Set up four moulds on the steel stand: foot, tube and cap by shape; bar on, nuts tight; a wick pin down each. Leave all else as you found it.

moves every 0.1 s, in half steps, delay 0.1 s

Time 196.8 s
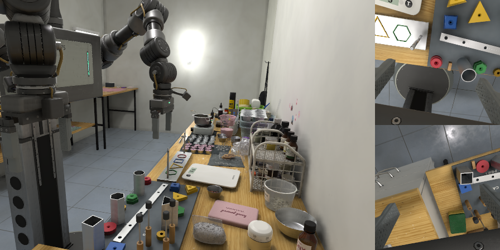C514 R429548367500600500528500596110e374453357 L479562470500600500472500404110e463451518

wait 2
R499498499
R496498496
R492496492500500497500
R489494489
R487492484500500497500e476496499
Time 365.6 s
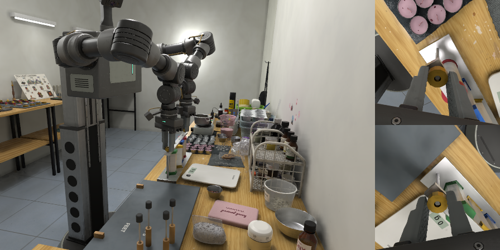C514 R483582481500600500433500575025e460487431 L499581555500600499548499412025e521472597

R499500501500612500500 L499498501501616499500
R499500501500588500500 L500498500501592499500
R499500501500546500500 L500498500501548501500
hold
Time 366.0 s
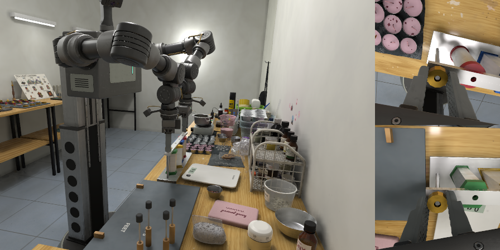C514 R483582481500600500505500600025e460489431 L499581555500600500470500405025e521471596

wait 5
L499496501
hold
hold
R499500501500500500510 L499496501500500500510
L500498500500500500509
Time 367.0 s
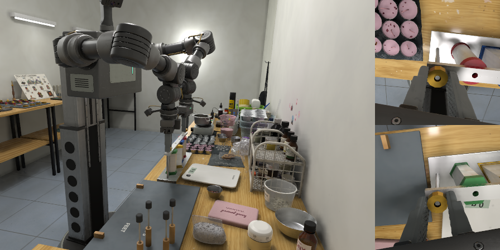C514 R483582481500600500507500600025e460489431 L499581555500600500468500405025e521471596

hold
hold
R501502499500492500500 L499500501500492500500
R501502499500454500500 L499500501500454500500
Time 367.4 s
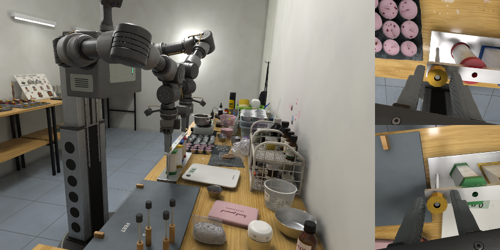C514 R483582481500600500507500600035e460489431 L499581555500600500469500405034e521471596

R500500500500412500500 L500500500500412500500e500504500
R499498501500388500500 L500500500500388500500
R500498500500382500500e503486506 L500500500500382500500
R500500500500384500500 L500500500500384500500
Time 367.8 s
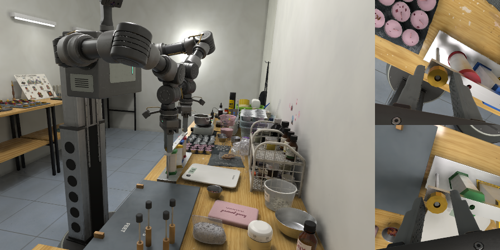C514 R483582481500600500449500586035e460488431 L499581555500600500528500404034e521472597

R500500500500384500500 L500500500500384500500
R500500500500382500500e504484507 L500500500500382500500
R500498500500382500500 L499500501500382500500
R500498500500382500500 L499500501500384500500e500506500
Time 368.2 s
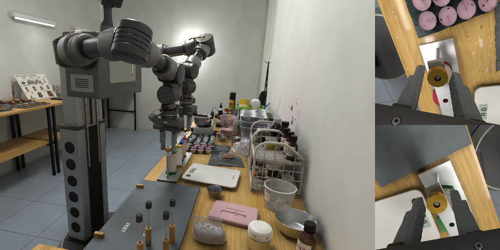C514 R483582481500600500402500521035e461484432 L499581555500600500589500455034e522475599

R499500501500382500500 L499500501500382500500
R500500500500382500500 L500500500500382500500
R500500500500382500500e504486507 L500500500500382500500
R500500500500382500500 L500500500500382500500
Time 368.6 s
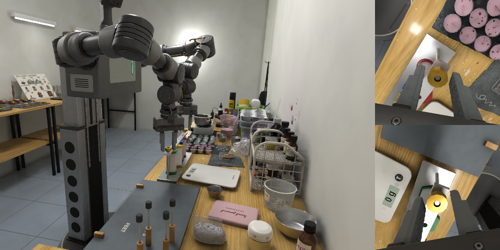C514 R483582481499600500413499452035e461483433 L499581556500600500597500525034e523476600

R500500500499382499500 L500500500500382500500
R500500500500382500500 L500500500500382500500e500508500
R500500500500382500500 L500500500500382500500
R499500499500382500500e501484504 L500498500500382500500
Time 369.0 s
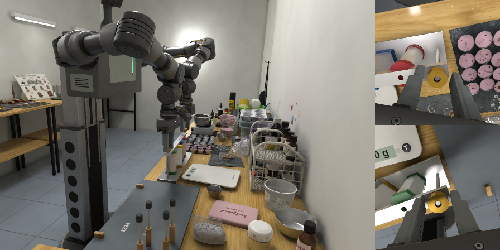C514 R483582481499600499486499401035e462481434 L499581555500600500538500592034e523479601

R500498500500384500500 L500500500500382500500
R501498501500382500500 L500500500500382500500
R500500503501382501500 L499500501500382500500e500506500
R500500500501382501500e503486508 L500500500500382500500
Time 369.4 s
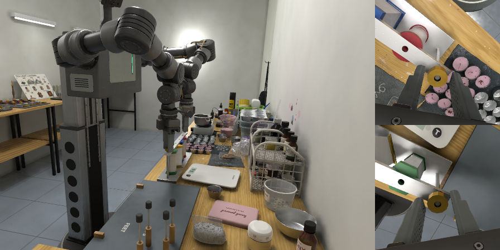C514 R483582481500600499554500416035e462479435 L499581555500600500468500595034e524481602

R499500499500382500500 L499498499500382500500
R499498499500382500500 L500500500500382500500
R499500501500382500500 L500500500500384500500
R501500501500382500500e499506496 L500500500500382500500e501508501
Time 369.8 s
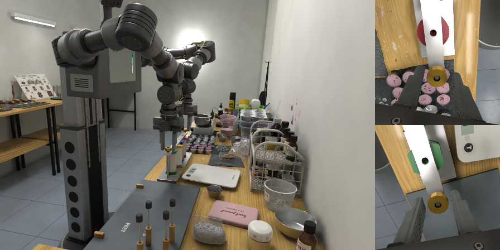C514 R483582481500600499600500493035e463476437 L499581556500600500405501531034e524483603

R500500500500382500500 L500500500500382500500
R499500499500384500500 L500500500500384500500
R499500499500390500500 L499500501500390500500e501508504
R500500500500428500500 L499500501500426500500
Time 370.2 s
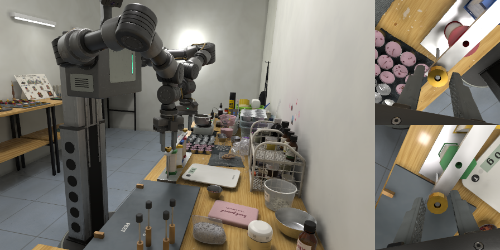C514 R483582481500600500580500561035e463476436 L499581555500600500408500461034e524485603

R501498501500470500500
hold
R500500500
hold
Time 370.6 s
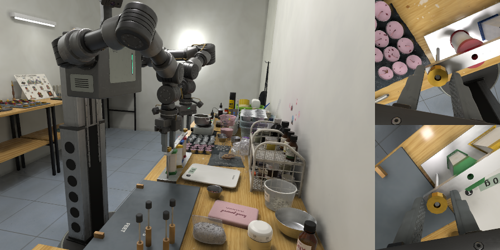C514 R483582481500600500556500583035e463475437 L499581556500600500425500434034e524485603

hold
hold
hold
L500502500
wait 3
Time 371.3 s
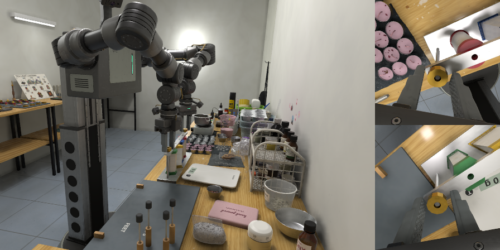C514 R483582481500600500556500583035e463476437 L499581555500600500425500434034e524486603

R500500500500500500465 L500500500500500500465
hold
hold
hold
hold
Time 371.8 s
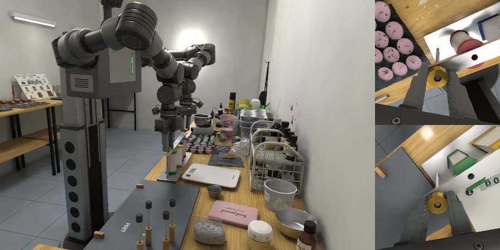C514 R483582481500600500556500583025e463476437 L499581555500600500425501434026e524486603

hold
R500500500500524500500 L499500501500524500500
R500500500500568500500 L499500501500568500500
R500500500500602500500 L499500501500602500500e500492500
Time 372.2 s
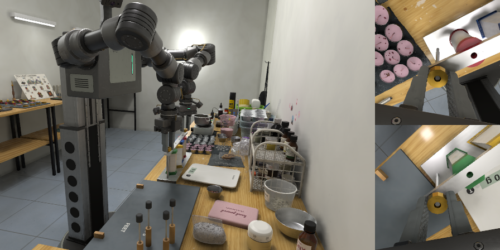C514 R483582481500600500565500576025e463476436 L499581555500600500418500443025e524486603

R500500500500616500500 L499500501500614500500
R500500500500618500500e499508496 L499500501500618500500e499486496
R500500500500618500500 L499500501500618500500
R500500500500618500500 L499500501500618500500
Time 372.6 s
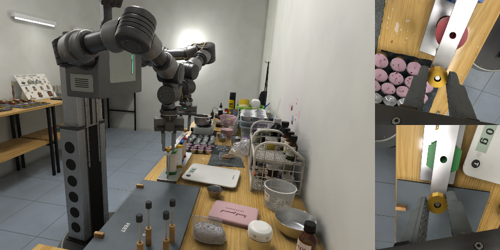C514 R483582481500600500600500497025e462478435 L499581555501600500404501528025e524483603

R500500500500620500500 L499500501501618501500
R499500501500618500500e497510494 L499500501501618499500e497486492
R499500501500616500500 L499500501501618499500
R499500501500618500500 L499500501500618500500
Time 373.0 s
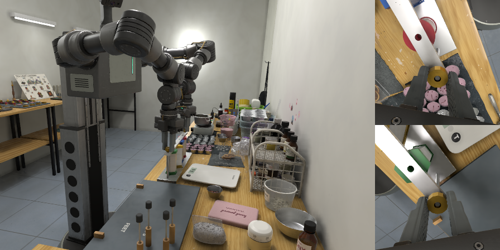C514 R483582481500600500565500424025e462481434 L499581555501600500456501590025e524481602

R499500501500618500500 L499500501501618501500e499488496
R499500501500616500500 L499498501500618500500
R499500501500616500500e497506494 L499498501501618499500
R499500501500618500500 L499498501501618499500
